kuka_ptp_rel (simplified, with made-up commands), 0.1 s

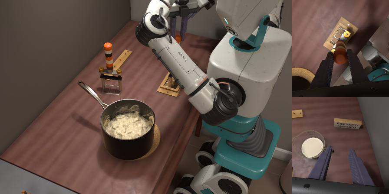R joints 136 83 -110 132 -97 88 57, 431 -362 212, 55 -10 -83, -18 -98 0, 40. L joints 121 -4 -86 76 -60 98 45, 360 -95 256, 0 0 -100, -63 -78 0, 33. Torso joints 327. Base. Camera -90 881 941, 38 -61 -69, -85 -53 0

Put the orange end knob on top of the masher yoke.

L: PTP_REL {A1 0.06, A2 -0.09, A3 -0.04, A4 -0.08, A5 0.03, A6 0.02, A7 0.46}
L: GRIP(0.0)
